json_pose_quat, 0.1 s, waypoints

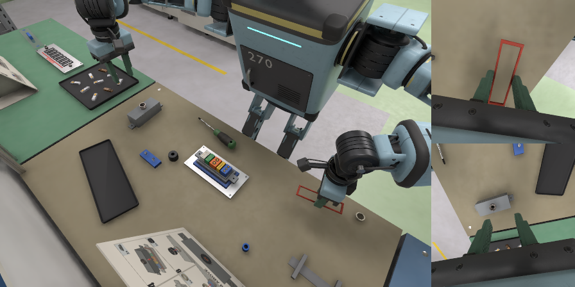R 453 -333 1077, 0 -1 -100, 100 -1 0, 41. L 333 324 910, 0 0 -100, -98 -22 0, 34. Base. Camera 731 288 1504, -47 -41 -78, -65 76 -1
{"right": {"position": [0.453, -0.333, 1.077], "rotation": [0.003, 0.709, 0.705, -0.001], "gripper": 0.041}, "left": {"position": [0.333, 0.324, 0.910], "rotation": [0.000, -0.780, 0.625, -0.002], "gripper": 0.034}, "base": [0.000, 0.000, 0.000]}

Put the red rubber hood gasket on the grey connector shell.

{"right": {"rotation": [0.007, 0.709, 0.705, -0.001]}, "left": {"position": [0.348, 0.275, 0.946], "rotation": [0.002, -0.781, 0.625, 0.005]}}
